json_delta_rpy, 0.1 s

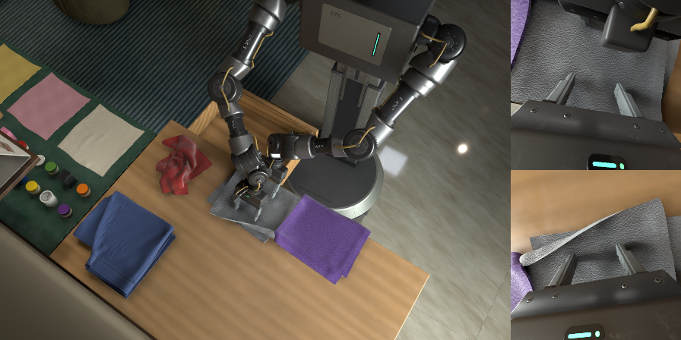R 614 -123 822, 38 -3 -93, -7 -100 0, 72. L 502 -109 823, 53 -3 -85, -7 -100 0, 73. Base. Camera 1168 274 2482, -39 -24 -89, -49 87 -3

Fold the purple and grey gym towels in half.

{"left": {"position": {"x": 0.2, "y": 0.6, "z": -0.4}, "grip": 0.64}}
